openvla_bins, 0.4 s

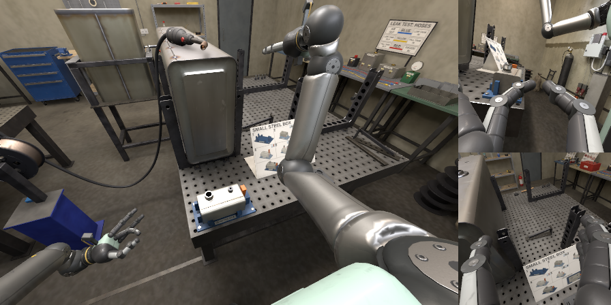R 203 -354 577, 0 -36 93, 100 0 0, 126, tips 0 -75 145, 23 74 147, 0 74 147, -23 74 147. L -333 298 590, 92 -39 4, 25 52 -81, 9, tips 0 21 145, 23 -102 129, 0 -6 147, -23 -102 129. Base. Head -20 41. Camera 760, 0 -75 -66

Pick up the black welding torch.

128 103 106 128 128 128 255 128 128 128 128 128 128 128 128 128 128 128 128 128 103 106 128 128 128 0 128 124 128 128 128 128 128 128 128 128 128 128 128 128 128 128 128
